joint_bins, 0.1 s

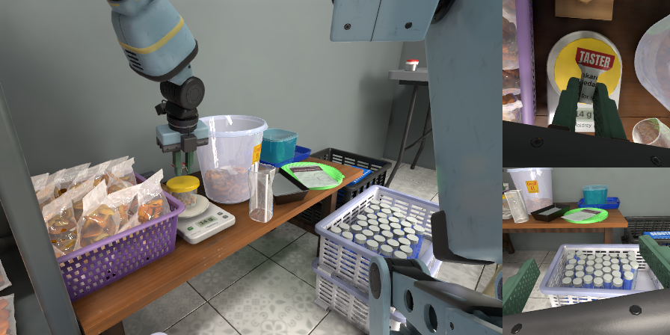R joints 3 26 14 110 121 -64 68, 346 -255 146, 49 87 -7, 86 -47 18, 110. L joints 69 110 -81 115 64 -31 -109, 296 612 142, 18 17 -97, 70 -71 1, 17. Torso joints 193. Base. Camera -322 322 410, 91 17 -37, 18 -98 0

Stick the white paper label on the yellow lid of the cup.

128 128 128 128 128 128 128 255 127 124 127 126 124 129 132 39 128 128 128 128
